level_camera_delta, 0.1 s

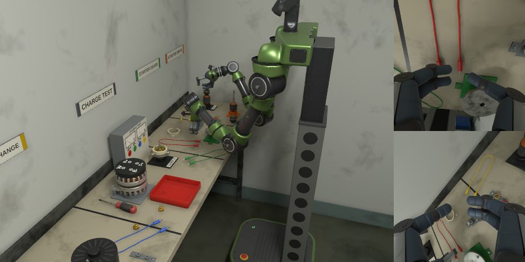R 10 706 2060, -65 70 31, 74 46 49, 25, tips 0 -22 130, 12 21 131, -12 21 131. L -19 898 1795, 0 100 0, 30 0 95, 25, tips 0 22 130, 12 -21 131, -12 -21 131. Base. Camera 964, -1 44 90, 100 2 0

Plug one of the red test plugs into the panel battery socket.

R500500500500500500501t500500500i500500500m500500500 L501517501500500499501t500500500i500500500m500500500 B500500500
